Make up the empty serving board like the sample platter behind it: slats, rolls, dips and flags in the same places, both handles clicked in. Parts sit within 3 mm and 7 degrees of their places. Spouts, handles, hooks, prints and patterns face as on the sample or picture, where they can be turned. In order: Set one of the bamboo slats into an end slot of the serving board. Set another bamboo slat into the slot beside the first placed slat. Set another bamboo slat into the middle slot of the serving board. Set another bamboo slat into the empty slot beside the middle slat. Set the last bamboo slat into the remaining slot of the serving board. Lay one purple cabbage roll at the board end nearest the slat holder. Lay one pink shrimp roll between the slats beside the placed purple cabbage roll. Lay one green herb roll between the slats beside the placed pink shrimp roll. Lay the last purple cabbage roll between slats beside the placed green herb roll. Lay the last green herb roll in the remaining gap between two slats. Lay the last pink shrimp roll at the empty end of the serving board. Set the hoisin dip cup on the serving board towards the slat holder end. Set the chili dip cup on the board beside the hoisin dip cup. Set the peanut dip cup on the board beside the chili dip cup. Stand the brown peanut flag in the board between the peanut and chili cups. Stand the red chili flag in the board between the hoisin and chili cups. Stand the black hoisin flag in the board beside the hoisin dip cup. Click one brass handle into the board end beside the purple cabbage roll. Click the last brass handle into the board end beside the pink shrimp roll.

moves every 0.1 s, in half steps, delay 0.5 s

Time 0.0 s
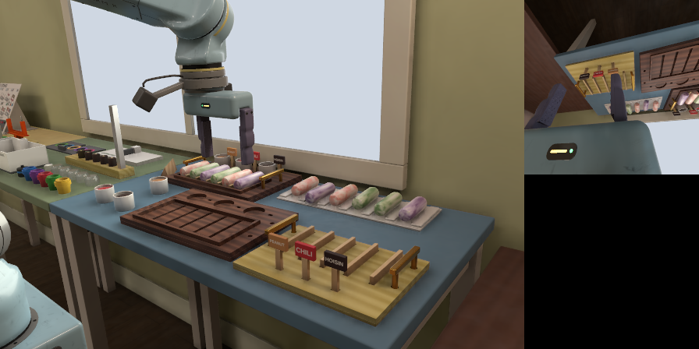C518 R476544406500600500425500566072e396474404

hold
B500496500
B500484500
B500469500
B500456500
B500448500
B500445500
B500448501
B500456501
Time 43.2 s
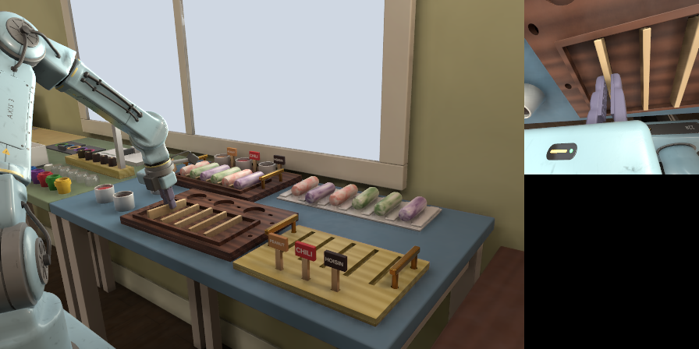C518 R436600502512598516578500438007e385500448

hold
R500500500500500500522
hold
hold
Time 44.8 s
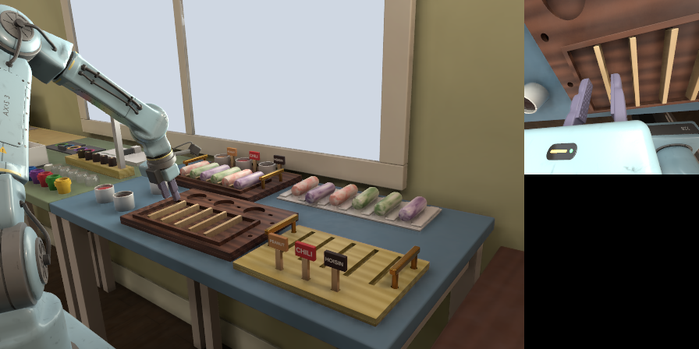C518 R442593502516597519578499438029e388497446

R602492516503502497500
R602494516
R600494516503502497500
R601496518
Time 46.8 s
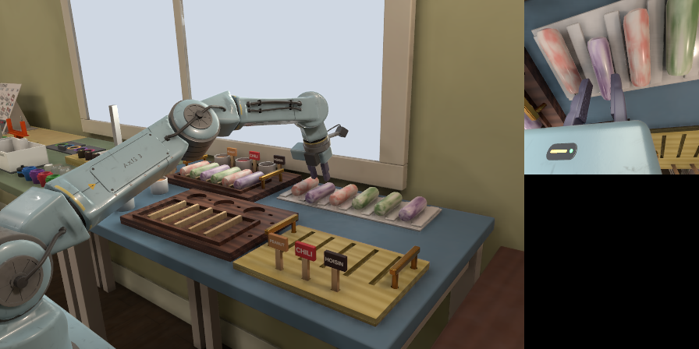C518 R537593520522594525575500434029e461544457

hold
hold
R500502500
R503512497500502500500
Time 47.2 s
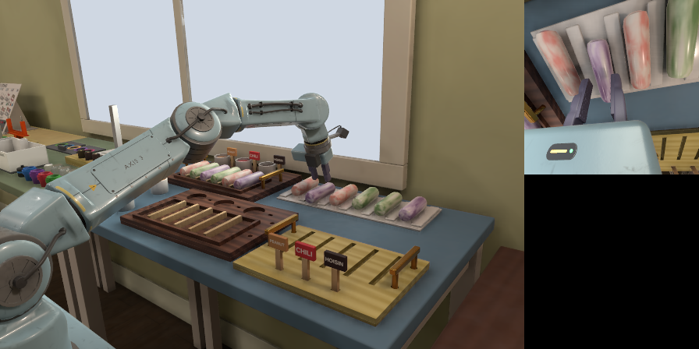C518 R537593520522594526575500434029e461544457

R503526494
R501530496
R500528500
R497526503
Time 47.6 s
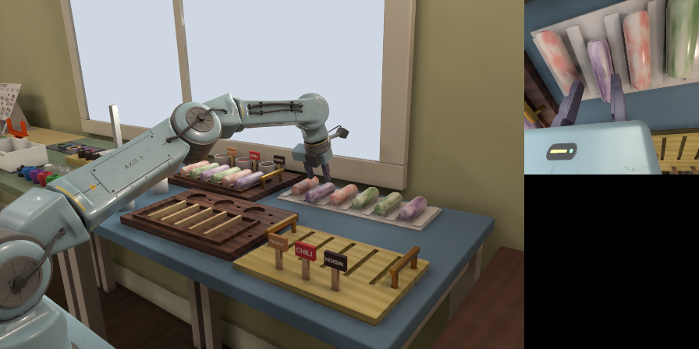C518 R537593520522594526575500434042e461544457

R496522504
R497512503
hold
hold
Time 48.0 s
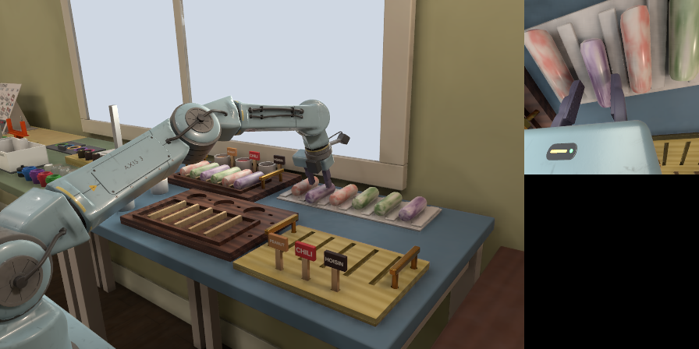C518 R537599519523594525574500433042e461545458

hold
R500502500501502499500
R500504500
R499502501500502500500
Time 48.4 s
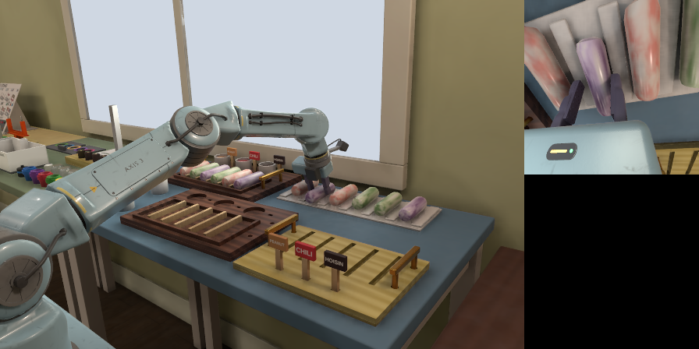C518 R537603520522594525574500433042e460546458

hold
hold
R500500500500500500493
hold
hold
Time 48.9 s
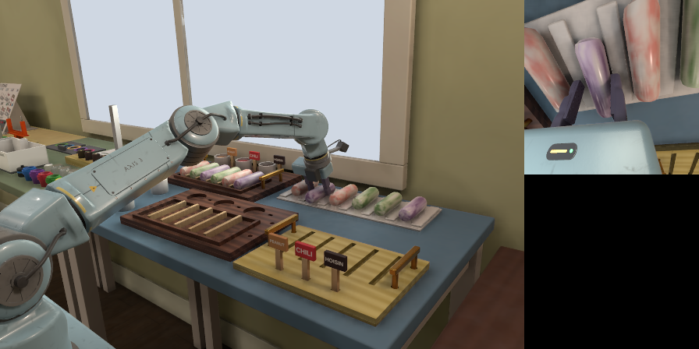C518 R537603520523594526574500433042e460546459

hold
hold
hold
R500500500500500500497
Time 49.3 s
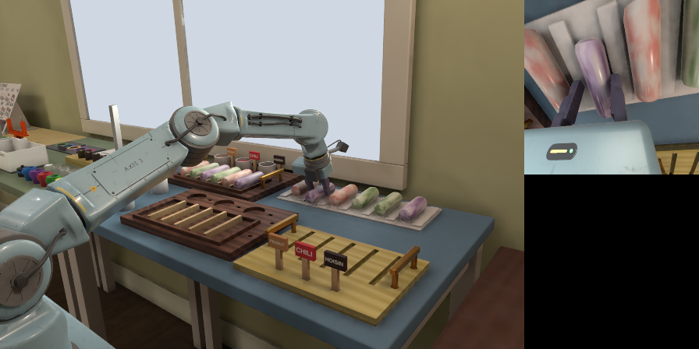C518 R537603520523594525574500432039e460546459

hold
hold
hold
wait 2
R499490499
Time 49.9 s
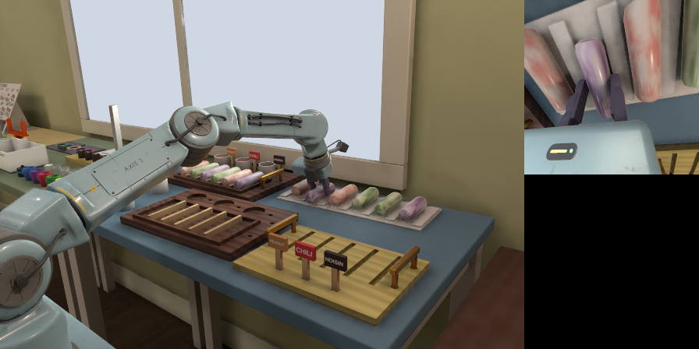C518 R537603520523594525574500432033e460546459

R497476497
R490464490
R479460478
R465464464
R453472456500498500500
R446478449
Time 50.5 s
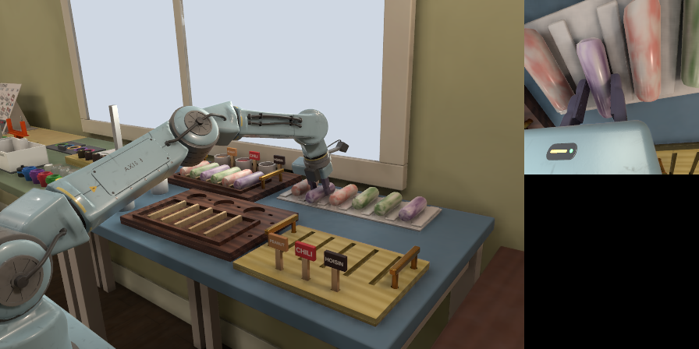C518 R537602520523594525574500432032e459545458

R437480441
R431482433500498503500
R427486429
R425490428500498500500
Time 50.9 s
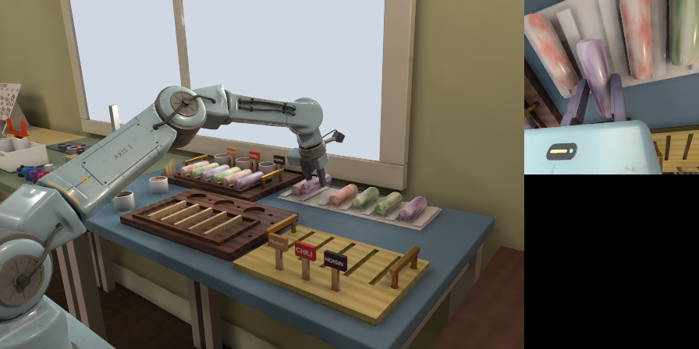C518 R531594514523594526574500433032e449529458

R424492429500498500500
R425494428499498501500
R425498428499498501500
R425502430
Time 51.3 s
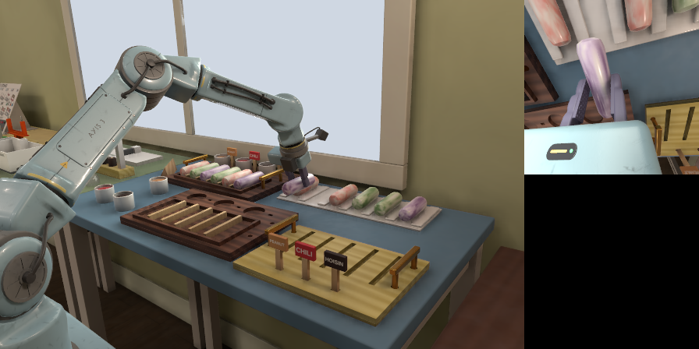C518 R519590503523594526575501434032e439514454

R425508430500498500500
R430512434499496501500
R439518443
R456520459
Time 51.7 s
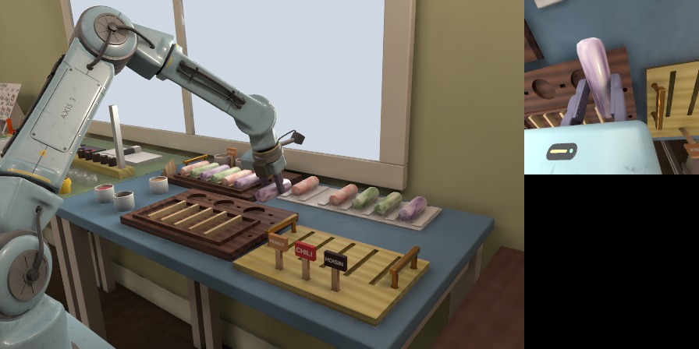C518 R500588485522594527576500435032e425495441

R474520475
R488516486
R496510496
hold
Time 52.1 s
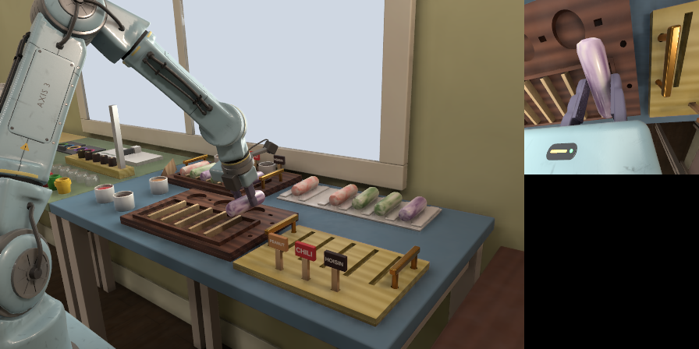C518 R486590471521594527578500437032e420487431

hold
R503502503503500500500
R503504506
R502506504
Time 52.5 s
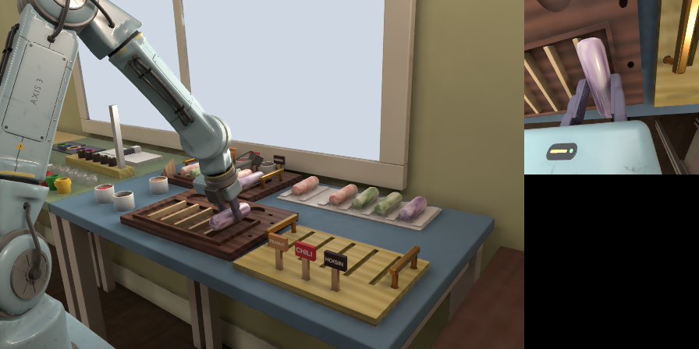C518 R479594464521594527578500437032e420485427

R500508503
R500512500
R500514500
R500512500
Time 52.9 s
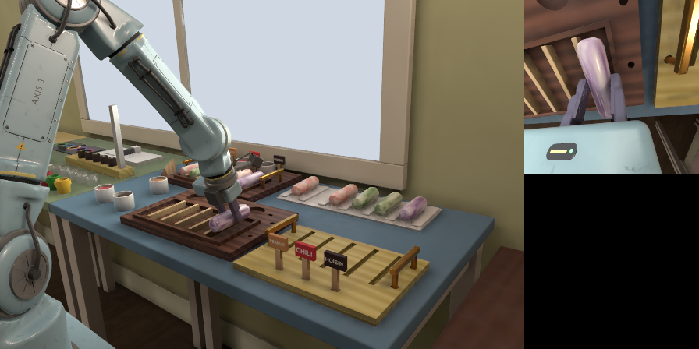C518 R479595465521594528578501437032e421485427

R500510500501498499500
R500506500
hold
hold
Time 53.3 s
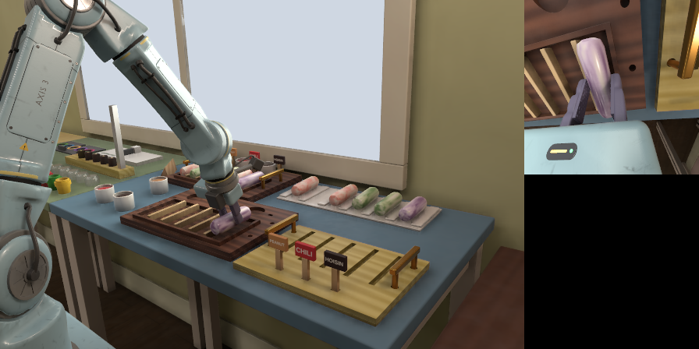C518 R480597465521594528578501437032e423486428

R500500500500500500510
hold
hold
hold
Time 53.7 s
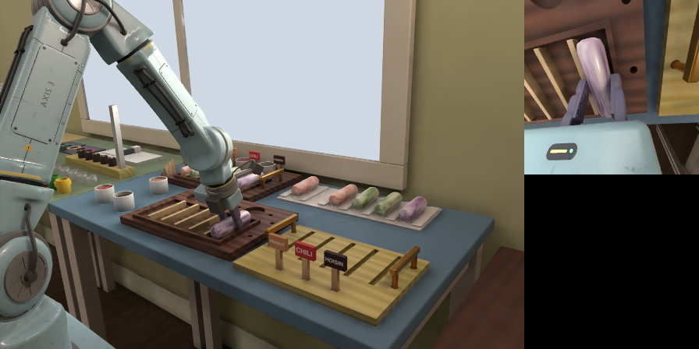C518 R480599465521593529578501438032e425486427

R500500500
R501488499
R503470500
R513460507
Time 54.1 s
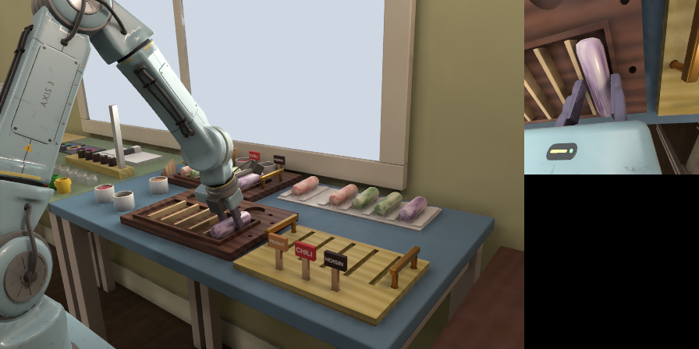C518 R480598465521593529578501438042e425486427

R529462519
R555466535501500499500
R575472548503500497500
R588478555503502497500
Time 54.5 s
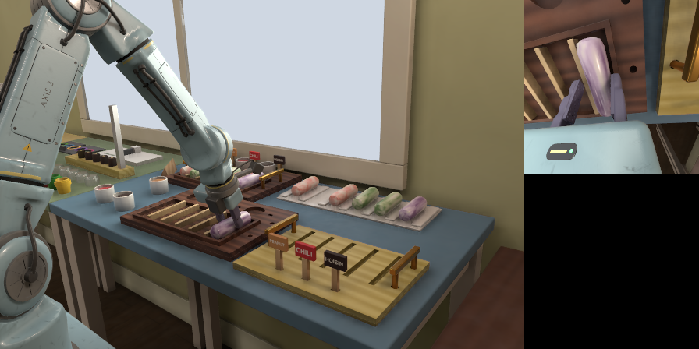C518 R480598465521593529578501438042e424486427

R594484560504500496500
R594488560504500496500
R594492560504500496500
R594496563504500496500
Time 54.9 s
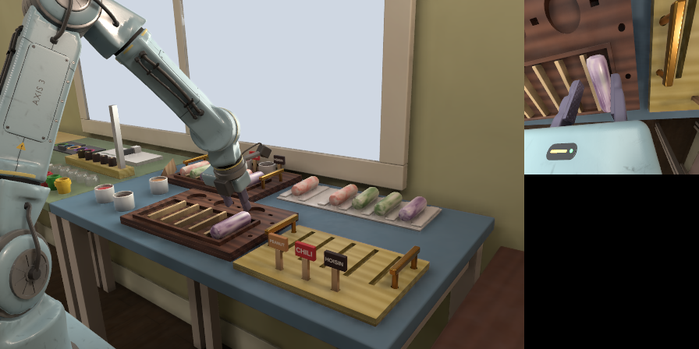C518 R488589471522593529578501438042e423488431

R594500560504500496500
R594502560504500496500
R594504563504500496500
R587508559504498496500
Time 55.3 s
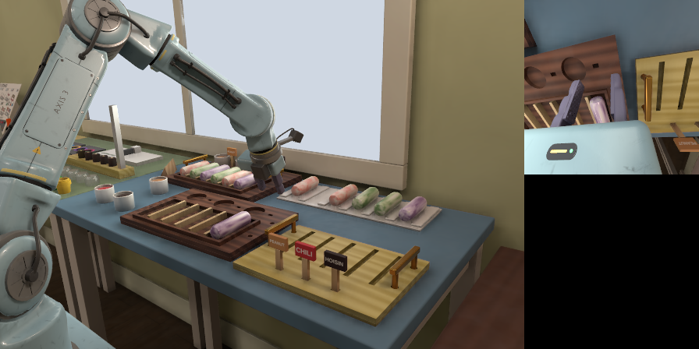C518 R506586482524592531578501437042e430495439

R578510551
R571512544503500497500
R559518539504500496500
R551520534
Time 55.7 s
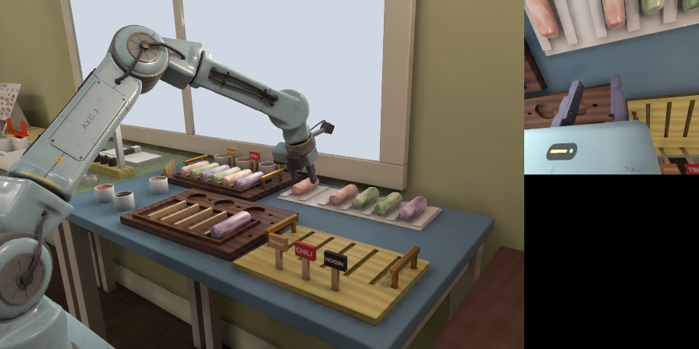C518 R529585498527590533578500437042e447515450

R538522527
R523524516
R509514508
R504506501
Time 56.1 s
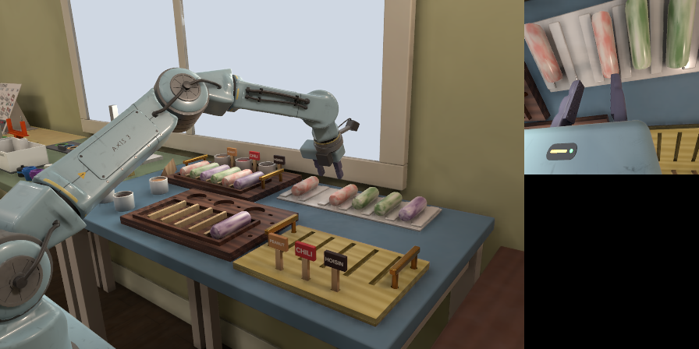C518 R546588509528589535578500437042e462534452

R501500501
hold
hold
R499506499
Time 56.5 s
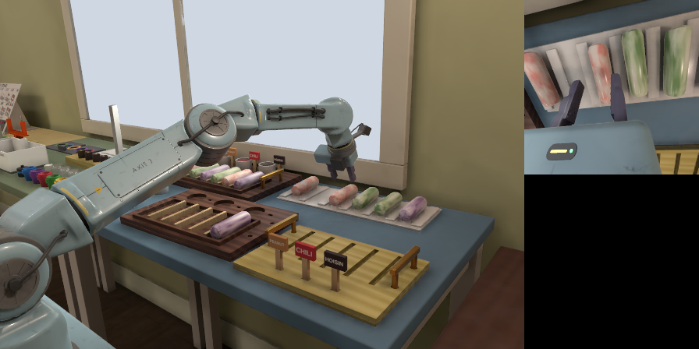C518 R553592514529589536578500437042e470545450

R497514500501502499500
R496520499501504499500
R496522499500504500500
R497526500
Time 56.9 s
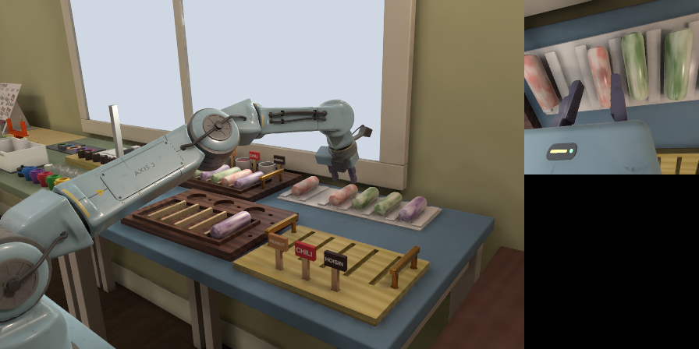C518 R553593514529589536578500437042e471547450

R497528503
R497524503
R497520503
R499512501
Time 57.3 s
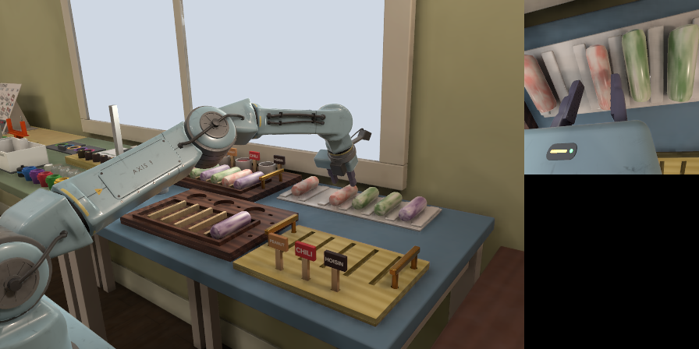C518 R552596514530588536577500436042e468545452

hold
hold
R500500500500500500492
R500500500
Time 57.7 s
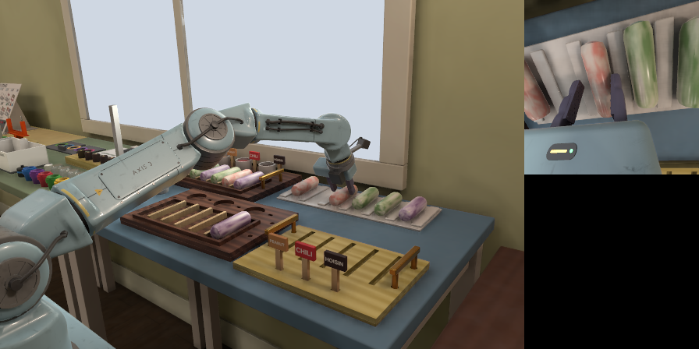C518 R552602514530588536576500435042e468547453

hold
hold
hold
hold
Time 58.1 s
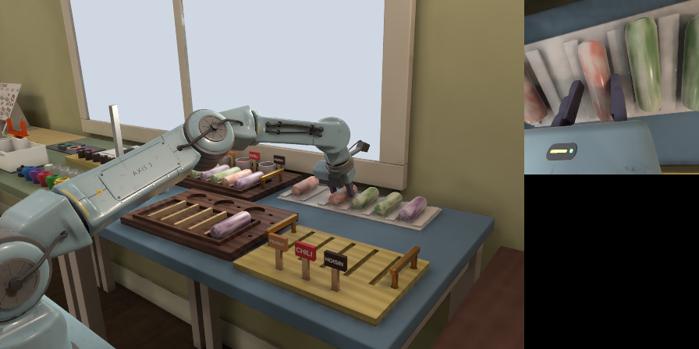C518 R552603514530588536576500435042e468547453

hold
R500500500500500500497
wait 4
R500488500
R499476499
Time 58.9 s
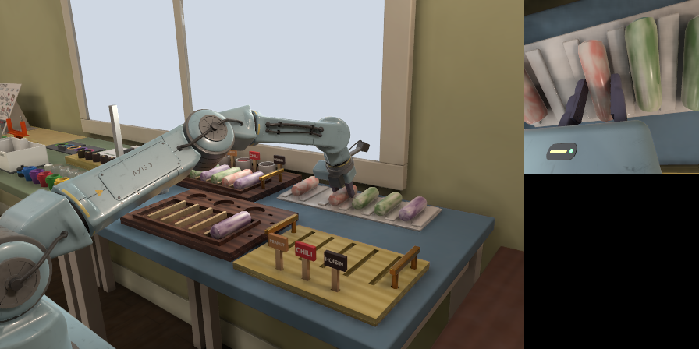C518 R552603514530588536576500435034e468547453

R486462492
R470458485
R453460478
R441468469
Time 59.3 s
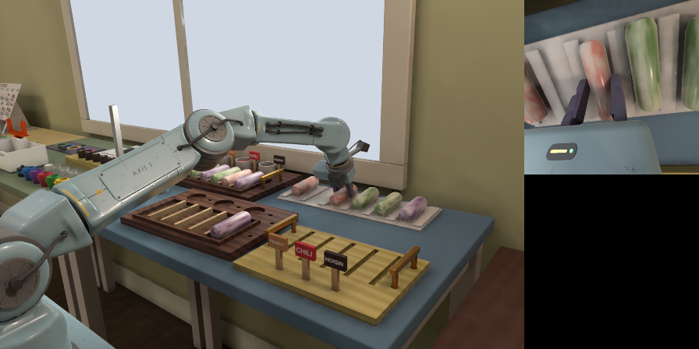C518 R552602514530588536576500435032e468547453

R429472464
R421476459501500501500
R411478455
R406480454
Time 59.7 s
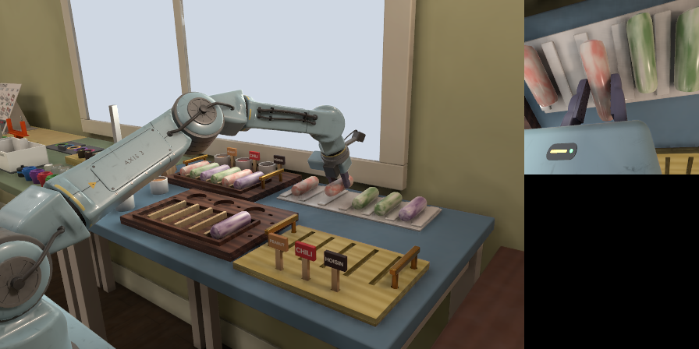C518 R547595512530588536576500436031e463539453

R402486452
R401490451
R402490452499498501500
R402492452
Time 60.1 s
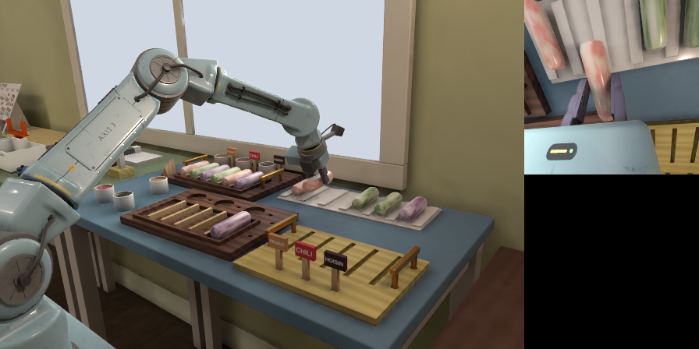C518 R528588502530588537577500436032e445513450

R402498450501500501500
R402502452
R404504454
R409510456499498501500
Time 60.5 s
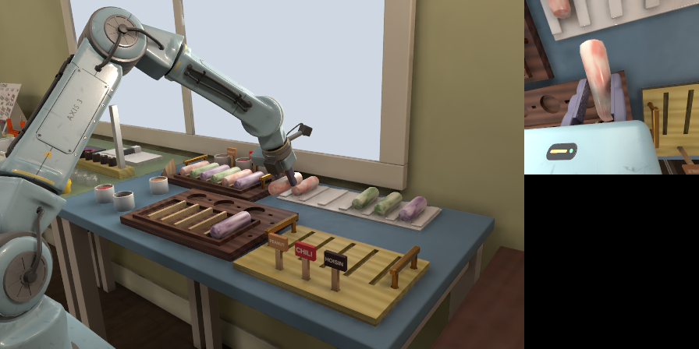C518 R507585492530588537577500437032e430497441

R418518459
R440526471
R463530481e533492468
R484530491e554498471
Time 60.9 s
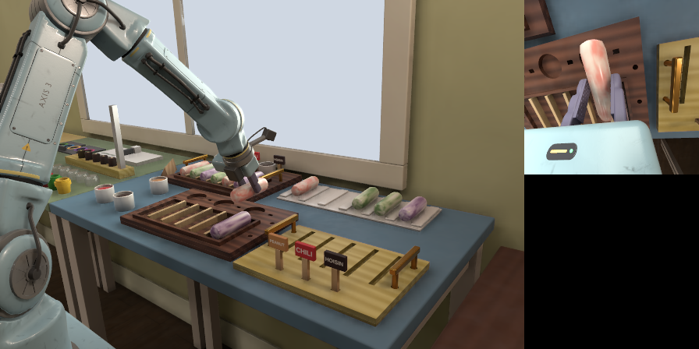C518 R488585482530588537577501437032e421488431

R497524497e556504478
R497514500
hold
R499500501
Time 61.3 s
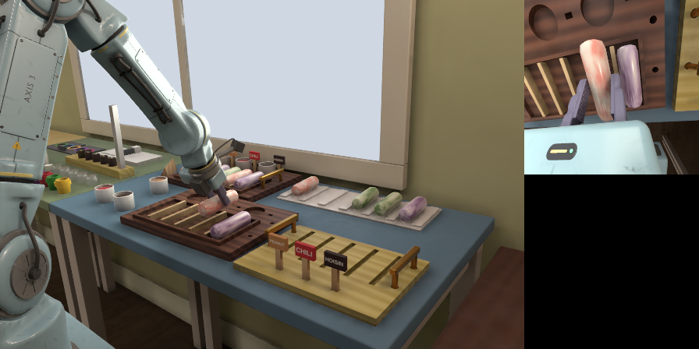C518 R472589474529588537578500438032e417481421

hold
hold
R500506500
R500512500
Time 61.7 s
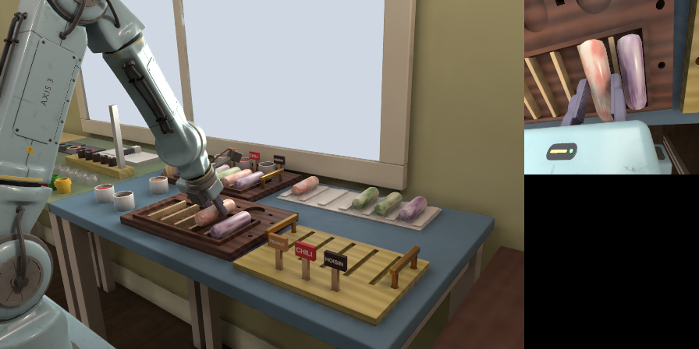C518 R471593473529588537578501437031e427481417

R500516500
R499514499
R499514499
R500512500
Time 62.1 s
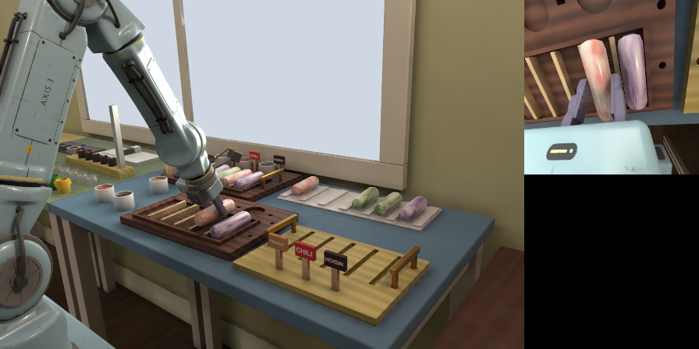C518 R470594473529588537578501437031e427482417

hold
hold
hold
hold
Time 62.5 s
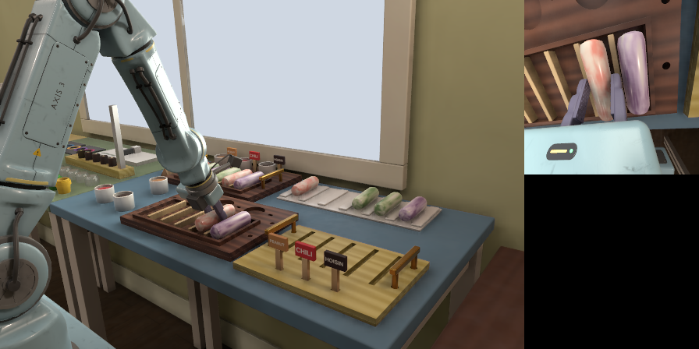C518 R470597473529588537578501437031e433483416

R499500501501500499511
hold
hold
hold
R499502501
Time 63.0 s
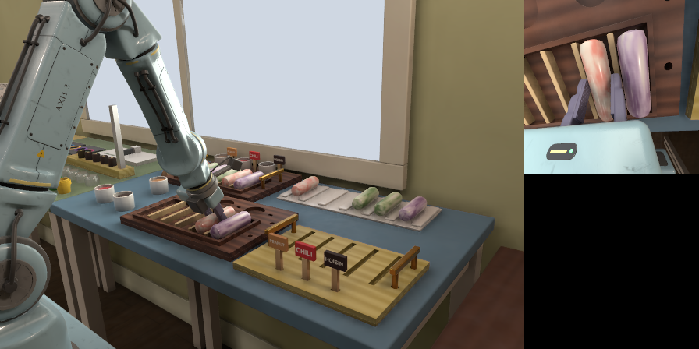C518 R470598473529588537578501437031e435484416

hold
R501492499
R501476499
R507466501
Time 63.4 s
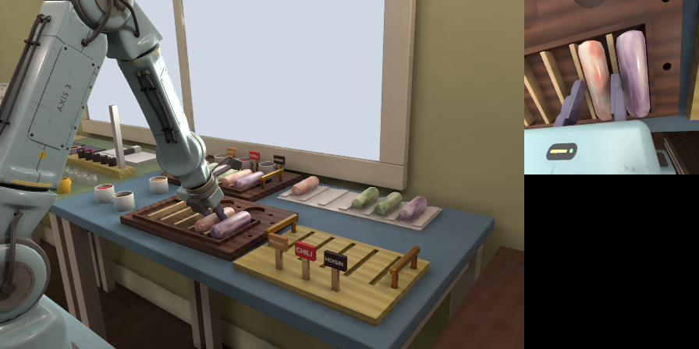C518 R470598473530588538578501437042e436484415

R519464506
R537468513
R561472519501498499500e491508524
R583476525
